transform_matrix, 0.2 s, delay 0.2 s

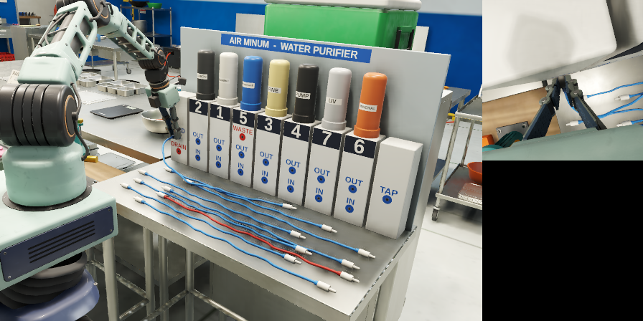R 670 328 121, 34 0 -94, -1 -100 0, 13. Base. Camera -316 -682 563, 76 55 -36, 60 -80 5
matrix: 0.941 -0.013 0.339 0.670 -0.012 -1.000 -0.003 0.328 0.339 -0.001 -0.941 0.121; gripper: 0.013
base: 0.000 0.000 0.000

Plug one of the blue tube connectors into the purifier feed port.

matrix: 0.942 -0.013 0.335 0.669 -0.010 -1.000 -0.011 0.328 0.335 0.007 -0.942 0.129; gripper: 0.025
base: 0.000 0.000 0.001
